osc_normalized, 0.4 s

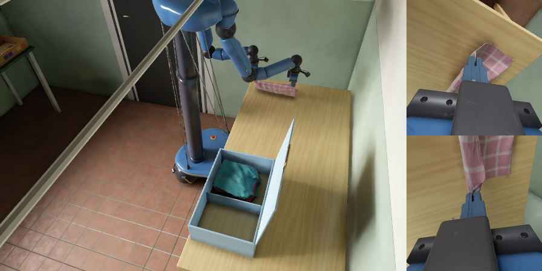R 578 -204 147, 15 17 -97, 62 75 22, 2. L 382 -19 135, 12 -8 -99, 39 92 -3, 2. Base. Camera -509 -1739 1469, 18 69 -70, 95 -32 -7

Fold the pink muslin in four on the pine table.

[-0.164, -0.190, -0.256, -0.023, 0.029, 0.001, 1.00, -0.155, -0.171, -0.236, 0.048, 0.057, -0.093, 0.99, 0.000, 0.000, 0.000]
